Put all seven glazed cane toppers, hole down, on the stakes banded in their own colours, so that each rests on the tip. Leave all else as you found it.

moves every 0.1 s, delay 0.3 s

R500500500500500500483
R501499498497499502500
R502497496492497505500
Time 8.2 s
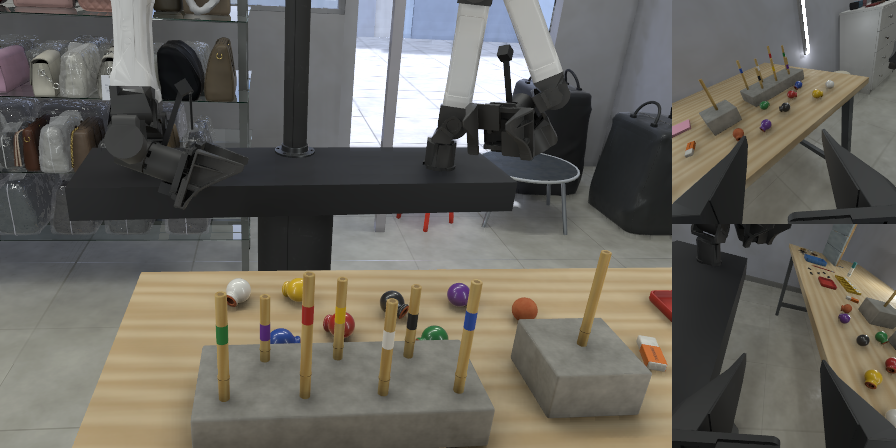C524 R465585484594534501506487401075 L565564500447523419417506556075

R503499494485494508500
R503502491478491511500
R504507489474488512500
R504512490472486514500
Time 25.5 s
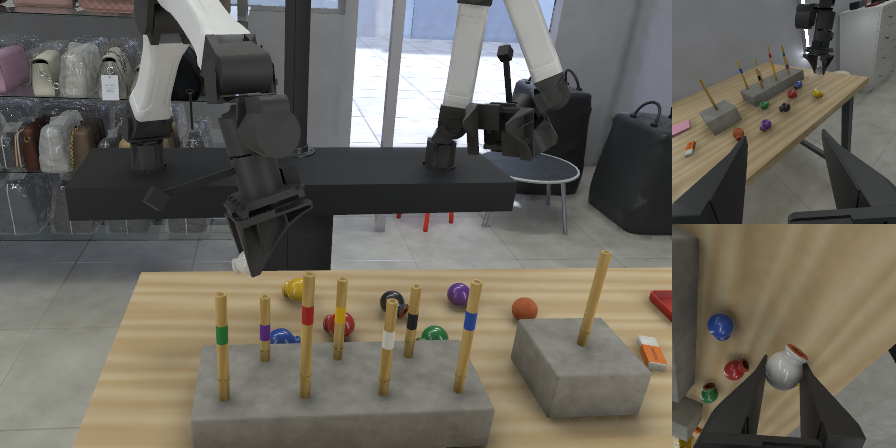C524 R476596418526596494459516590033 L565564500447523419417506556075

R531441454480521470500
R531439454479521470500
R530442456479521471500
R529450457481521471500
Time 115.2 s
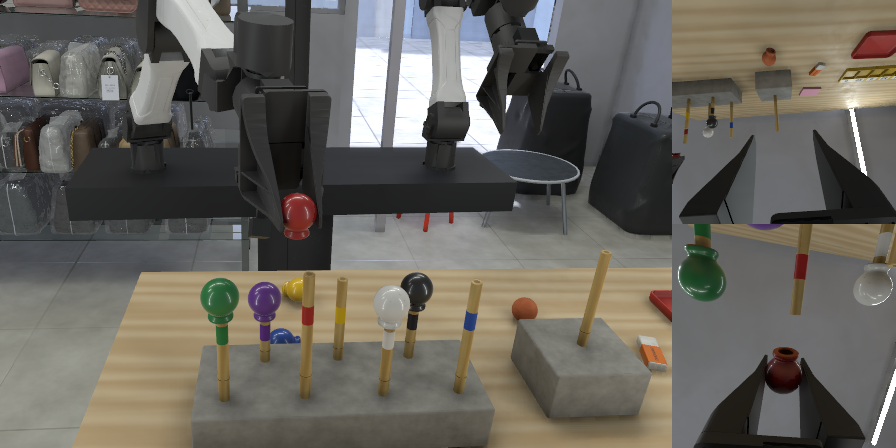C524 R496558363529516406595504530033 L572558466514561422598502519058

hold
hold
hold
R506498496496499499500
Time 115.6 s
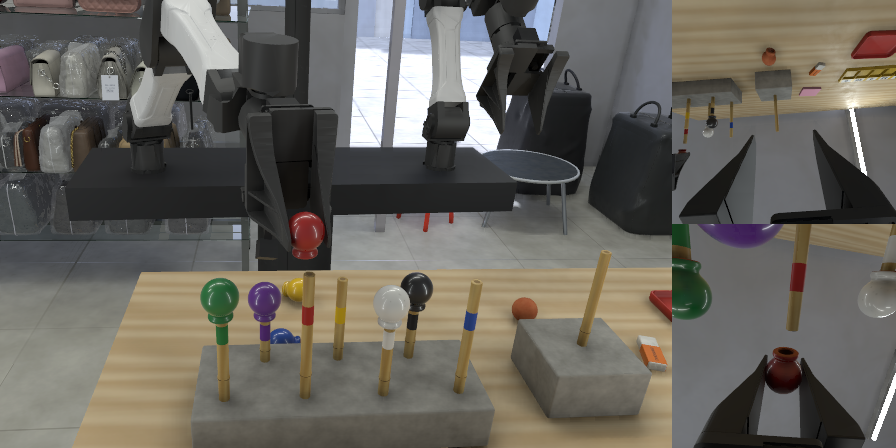C524 R497561360529513405595503530033 L572558466514561422598502519058

R507505496498497499500
R507509496
R507513496499497499500
R507516496500497500500
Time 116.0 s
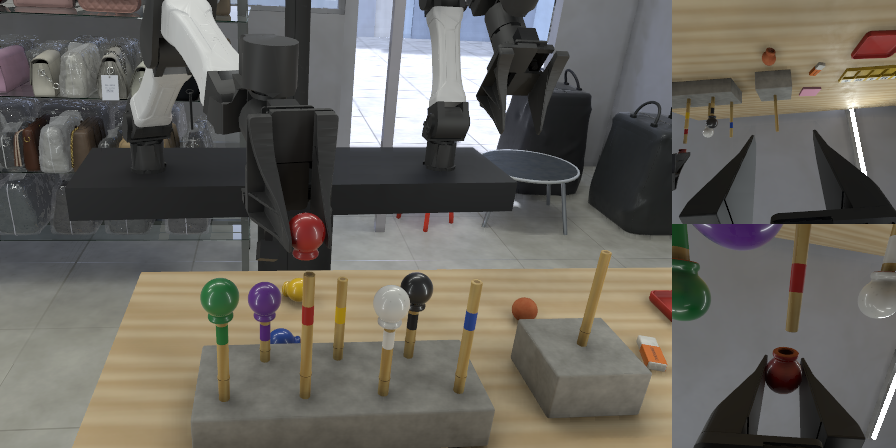C524 R498561360529512405595503530033 L572558466514561422598502519058

R507517496
R506517497500498500500
R506518497500498500500
R506519496
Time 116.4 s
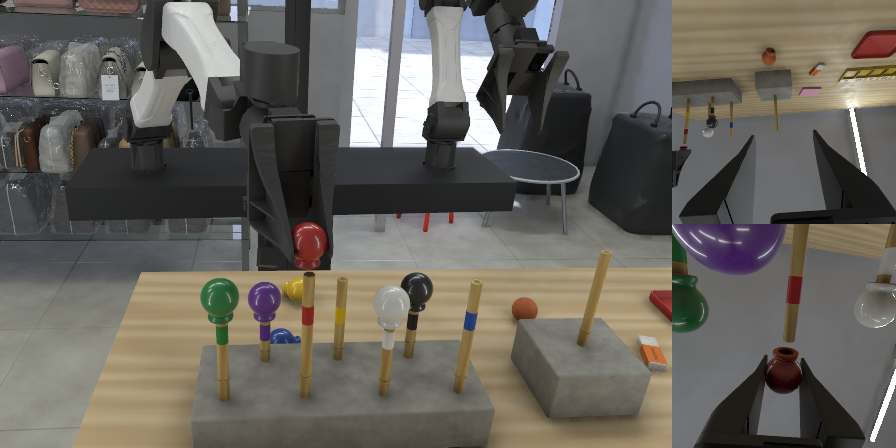C524 R498564359530513406595503531033 L572558466514561422598502519058

R506522496500499500500
R505526496
R505526496501499501500
R504520496
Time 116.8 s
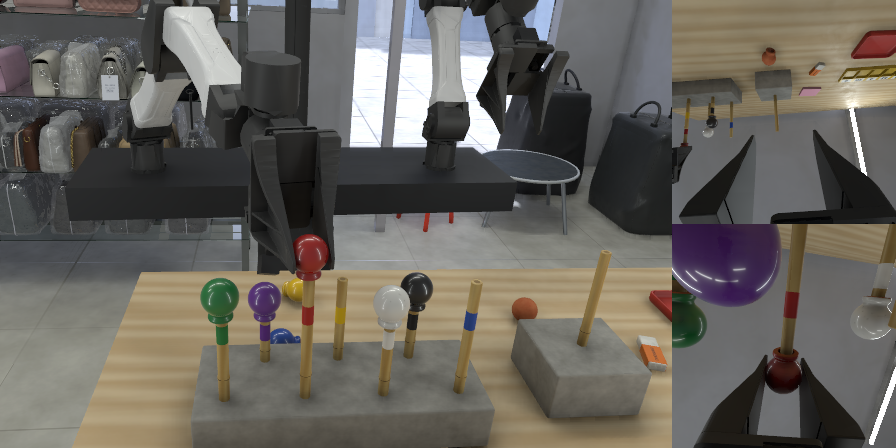C524 R498567359531514406595504532033 L572558466514561422598502519058

hold
hold
R503497497498499499507
R502488498497500499525
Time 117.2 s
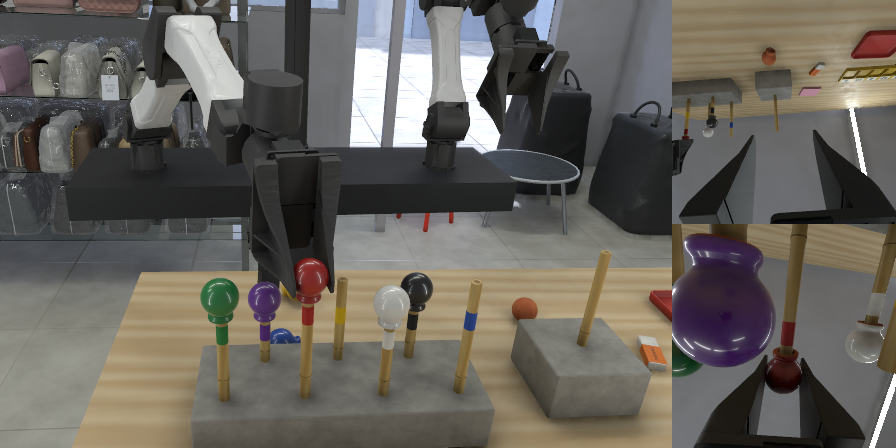C524 R499572359531517406595504532033 L572558466514561422598502519058

R501486498
hold
hold
R501486500
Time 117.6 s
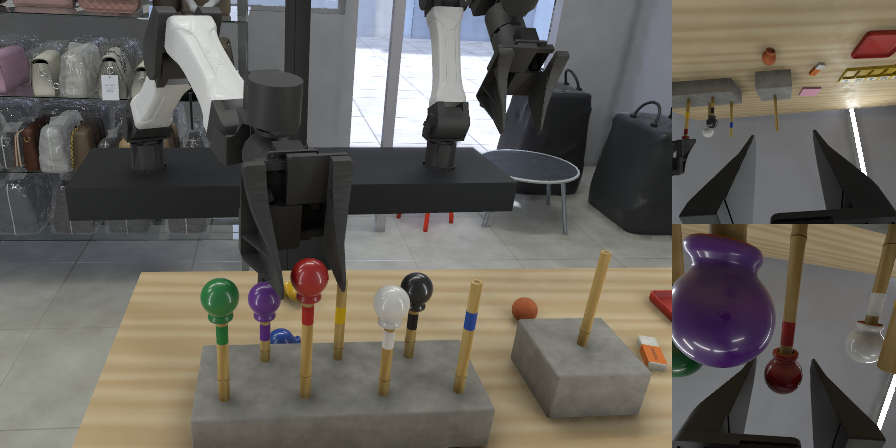C524 R499572359530516406595504532058 L572558466514561422598502519058

R500485513500498501500
R498486528504495504500
R494493546510493508500
R491502560516490513500
R492503567519487515500
R493505568521485517500
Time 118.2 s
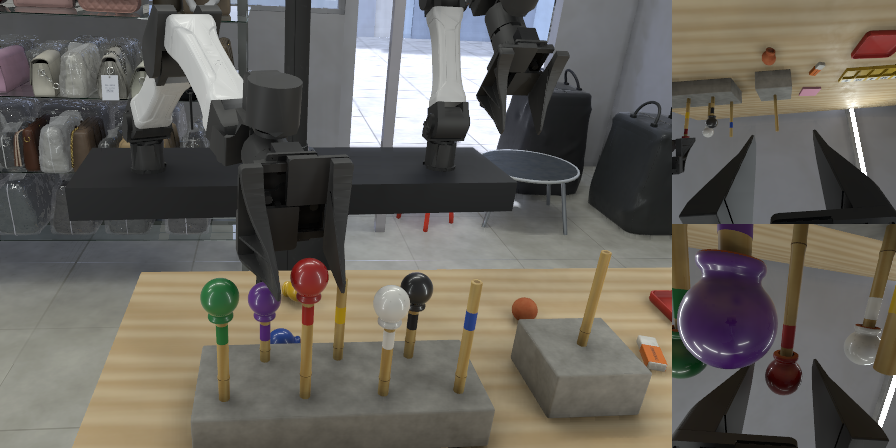C524 R498572361531518406595505532058 L572558466514561422598502519058

R496505565523484518500
R497508562525483519500
R497515560527483520500
R496524560529483521500
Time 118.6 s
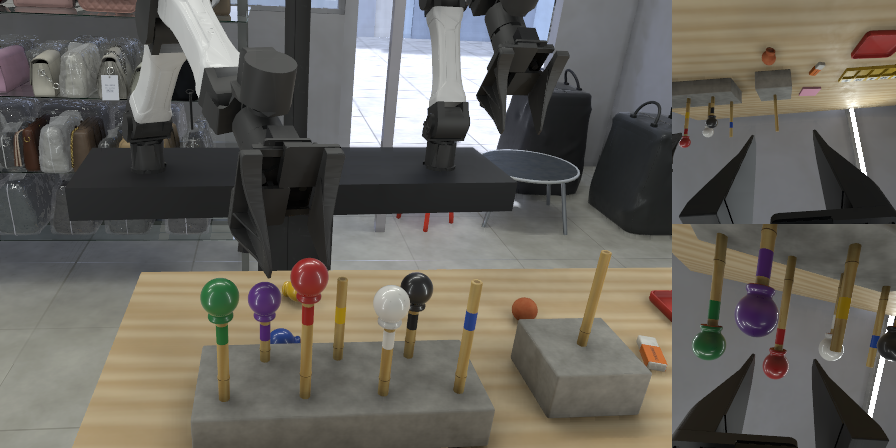C524 R494574376535534413591510540058 L572558466514561422598502519058

R495531559529483521500
R494532557529484520500
R494528556528484520500
R494526557529484520500
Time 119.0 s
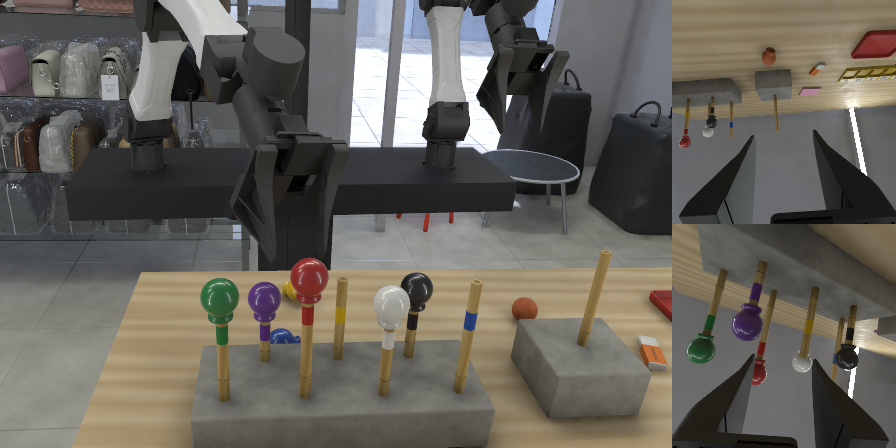C524 R493579388537556426583515553058 L572558466514561422598502519058

R494525559529483520500
R493529562531483521500
R491531566532483521500
R490531567533483522500
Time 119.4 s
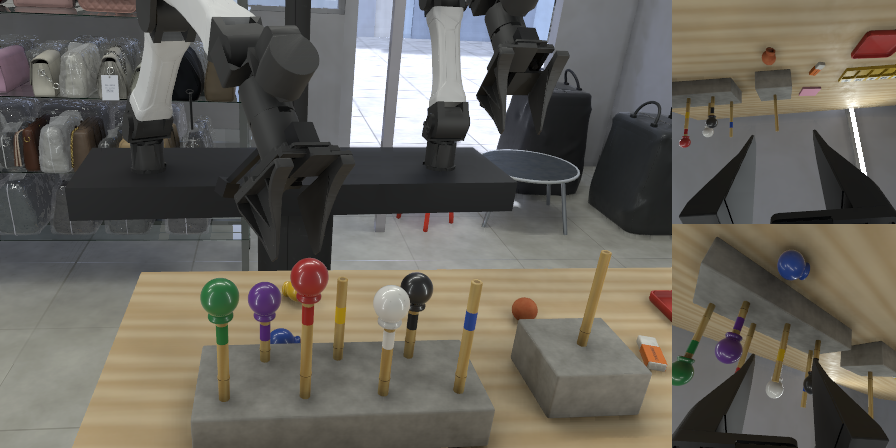C524 R491582399534574443574516565058 L572558466514561422598502519058

R491530566532483521500
R494527562530483520500
R498524553525484517500
R501525544520486513500
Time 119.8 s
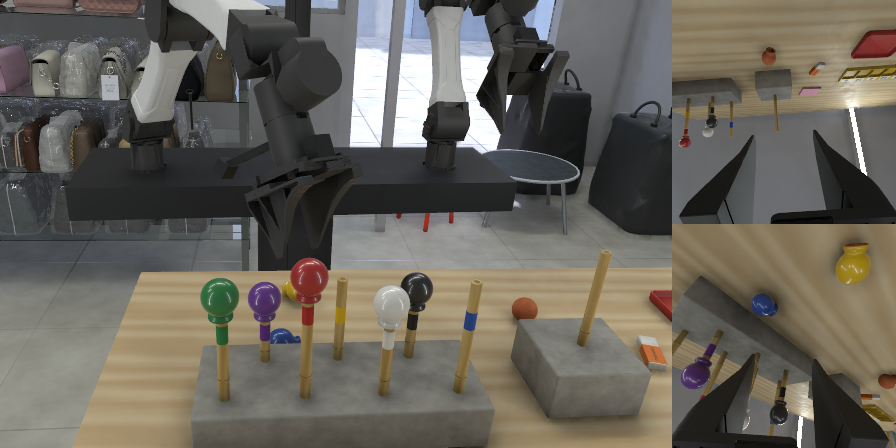C524 R490588412526590464563512577058 L572558466514561422598502519058

R504531533515489509500
R504537524511491507500
R502537518509494505500
R497532517
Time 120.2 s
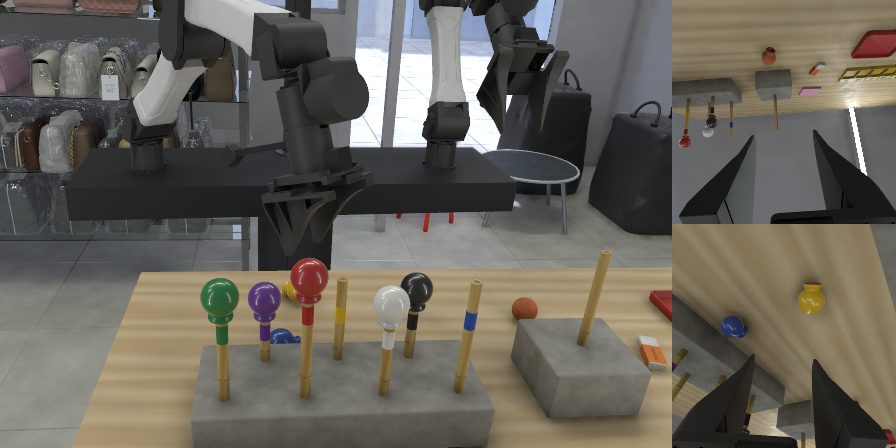C524 R491592423517597484552506585058 L572558466514561422598502519058

R495525515507497504500
hold
hold
hold
